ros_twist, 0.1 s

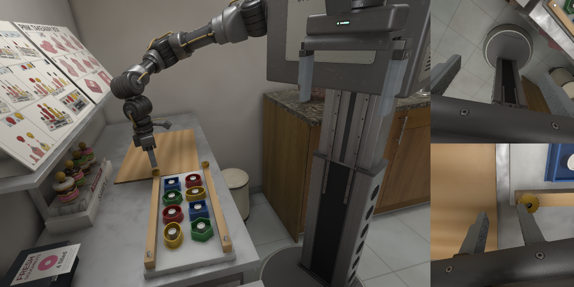R 436 -457 88, -4 1 -100, 28 96 0, 41. L 321 138 396, 0 0 -100, 0 -100 0, 110. Base. Camera 681 302 506, -52 -73 -44, -79 61 -8

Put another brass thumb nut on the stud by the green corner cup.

right_twist: {linear: {x: -0.058, y: -0.167, z: 0.000}, angular: {x: 0.01, y: 0.18, z: 0.72}}
right_gripper: {position: 0.041}
left_twist: {linear: {x: 0.000, y: 0.000, z: 0.000}, angular: {x: 0.00, y: 0.00, z: 0.00}}
left_gripper: {position: 0.110}
cmd_vel: {linear: {x: 0.000, y: 0.000}, angular: {z: 0.00}}
